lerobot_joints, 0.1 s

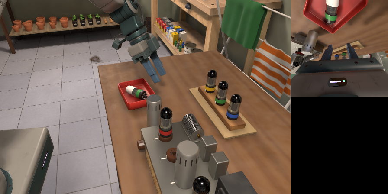R joints -51 32 -3 97 -39 53 99, 507 331 954, 44 -30 -85, 45 89 -8, 46. Torso joints 485. Base. Camera 417 -326 1345, 6 81 -58, 100 -9 -2
{"j1.pos": -51.2, "j2.pos": 32.3, "j3.pos": -3.3, "j4.pos": 97.2, "j5.pos": -38.8, "j6.pos": 53.2, "j7.pos": 98.7, "grip.pos": 41, "t1.pos": 484.7, "forward.pos": 0.0, "left.pos": 0.0, "turn_left.pos": 0.0}

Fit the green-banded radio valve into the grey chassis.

{"j1.pos": -38.5, "j2.pos": 32.9, "j3.pos": 2.6, "j4.pos": 91.4, "j5.pos": -31.0, "j6.pos": 51.6, "j7.pos": 76.0, "grip.pos": 41, "t1.pos": 484.7, "forward.pos": 0.0, "left.pos": 0.0, "turn_left.pos": 0.0}
